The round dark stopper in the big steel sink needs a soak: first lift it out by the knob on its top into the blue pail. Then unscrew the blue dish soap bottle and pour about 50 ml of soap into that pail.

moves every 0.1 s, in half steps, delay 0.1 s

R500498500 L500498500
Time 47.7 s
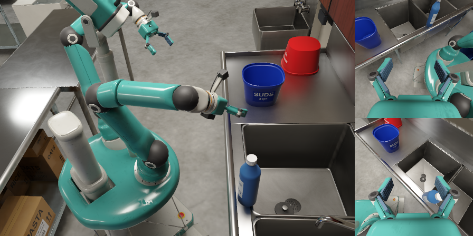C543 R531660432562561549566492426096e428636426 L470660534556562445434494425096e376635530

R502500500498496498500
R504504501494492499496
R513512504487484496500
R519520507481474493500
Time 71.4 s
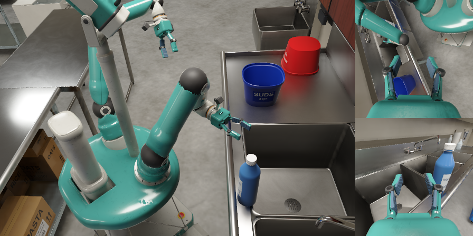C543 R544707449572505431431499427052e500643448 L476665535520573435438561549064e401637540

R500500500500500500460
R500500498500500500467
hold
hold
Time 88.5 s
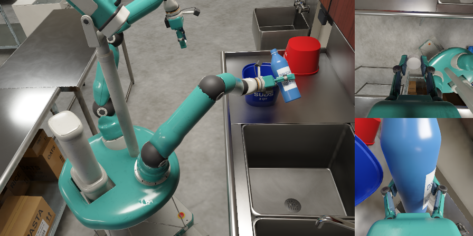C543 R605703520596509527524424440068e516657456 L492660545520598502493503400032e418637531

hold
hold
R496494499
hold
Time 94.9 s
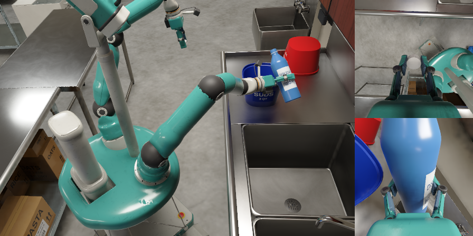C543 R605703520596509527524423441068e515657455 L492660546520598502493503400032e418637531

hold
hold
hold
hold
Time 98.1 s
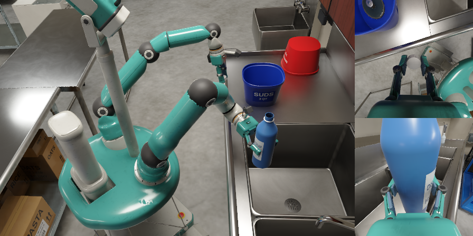C543 R561707424547513412412501453068e507646435 L537707536520597489459498409032e455661531

R438522412500546502500 L552584484499512492500
R439532418500544502500 L548588484499510492500
R449550435500536500500 L542592485499508492500
R465564457500526500500 L535592489499508492500
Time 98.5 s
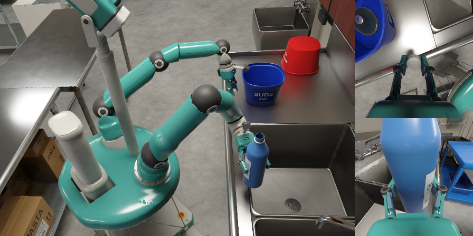C543 R549713406516513402401500484068e510648430 L548726532523596486451499413032e464673530

R481564479500514500500 L521584495
R493552495 L508570499500502498500
R498536500 L500548500
R498524500 L498532500
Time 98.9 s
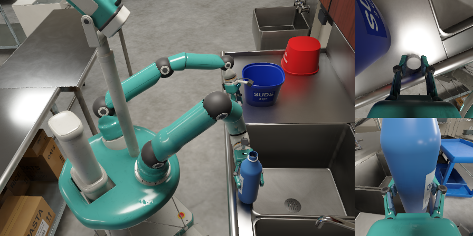C543 R545726400505512401400500495068e519656430 L554745531526595484447500415032e468681530

R498516498 L498518500
R498508498 L496510501
hold
L498496498500500500524
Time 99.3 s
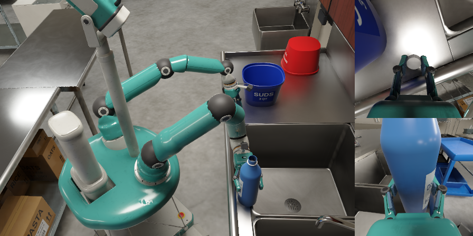C543 R545730400505513401400500495068e521659431 L553750531526595484447500415032e468682531

hold
hold
hold
hold
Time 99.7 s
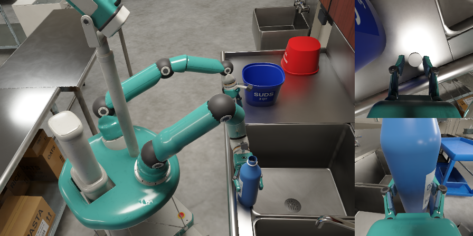C543 R544730400505513401400500495068e521659431 L553750531526595484447500415051e468682531

hold
hold
hold
hold
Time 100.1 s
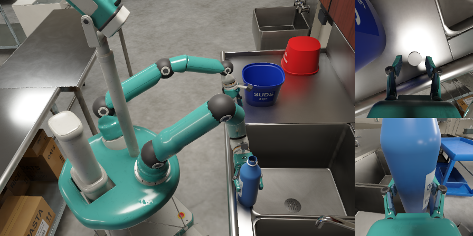C543 R544730400505513401400500495068e521659431 L553750531526595484447500415056e468682531

hold
hold
L498492500
L496486503
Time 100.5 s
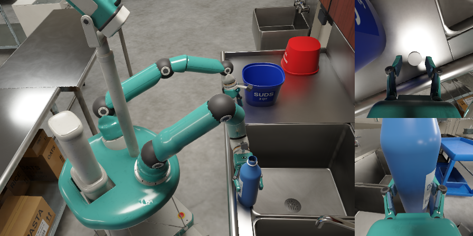C543 R544730400505513401400500495068e521659431 L553750531526595484447500415056e468682531

L494474503
L491462505
L485442506
L479426509
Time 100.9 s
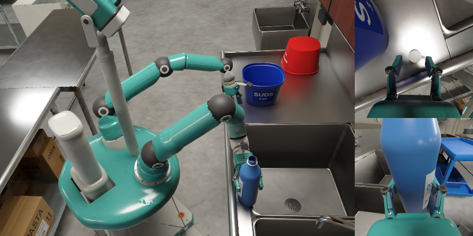C543 R544730400505513401400500495068e521659431 L552746532526595484447500415056e467680531

L479420511
L481428511
R500498500 L487446506
L492466503
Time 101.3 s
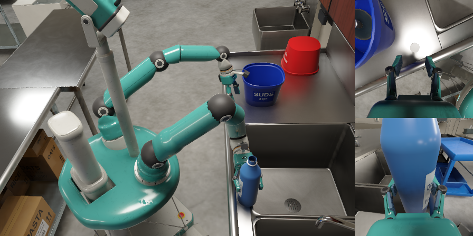C543 R544730400505513401400500495068e522659431 L548730534526595484447500415056e462672532

L496484501
hold
hold
hold
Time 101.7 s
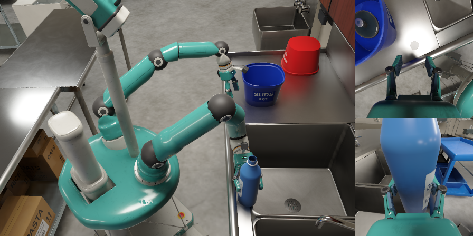C543 R544730400504513401400500495068e522659431 L548726535526595484447500415056e461671532

hold
hold
R500498500502500500528
hold
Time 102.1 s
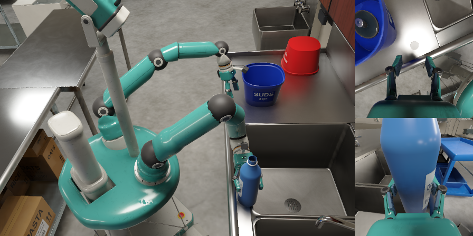C543 R544730400505513401400500495068e522659431 L548726535526595484447500415056e462671532

hold
R498498498
hold
hold
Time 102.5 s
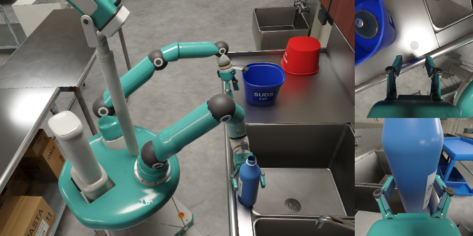C543 R545730400505513401400500495093e521659431 L548726535526595484447500415056e462671532

R498496502
R499494508
R498492516
R498488529
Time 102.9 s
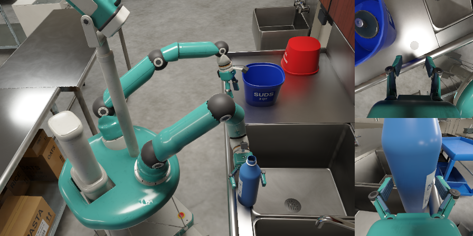C543 R544730401504514401400500496096e521659431 L548726535526595484447500415056e462671532

R497482547
R496476567
R496472580 L498496500
R496470582
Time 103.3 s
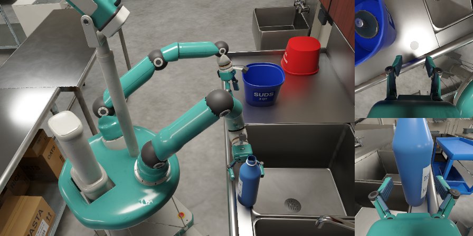C543 R544727411505514401400500495096e520658437 L548726535526595484447500415056e462671532

R496474567
R497482545
R497490523
hold
